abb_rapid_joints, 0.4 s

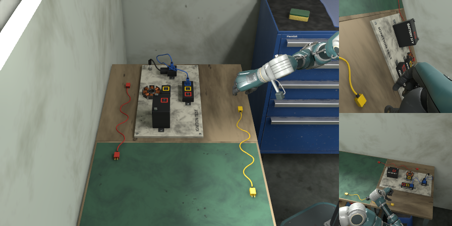R joints -33 42 24 144 6 -96 20, 293 -420 107, -19 -50 -85, 94 -34 -2, 19, tips 15 23 124, 15 70 125, 6 44 74, -10 40 66, -22 39 59. Torso joints 739. Base. Camera 1163 577 1096, -36 -67 -65, -88 48 -1
MoveAbsJ [-32.8,42.0,24.3,143.9,5.8,-95.9,20.2], vmax, fine, tool0;
g_MoveTo 18.6;
Set_thumb [14.7,23.3,124.3];
Set_index [15.2,70.2,125.2];
Set_middle [6.5,43.8,74.3];
Set_ring [-9.9,40.4,65.9];
Set_little [-21.5,38.8,59.4];
Set_torso [739.4];
Set_base [0.0,0.0,0.0];

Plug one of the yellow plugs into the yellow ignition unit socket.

MoveAbsJ [-24.4,38.9,5.8,137.0,-12.2,-103.0,29.8], vmax, fine, tool0;
g_MoveTo 18.4;
Set_thumb [15.2,23.9,124.1];
Set_index [15.2,70.0,125.2];
Set_middle [6.4,43.9,73.7];
Set_ring [-9.9,40.4,66.1];
Set_little [-21.0,39.0,59.2];
Set_base [-0.1,-0.1,0.0];
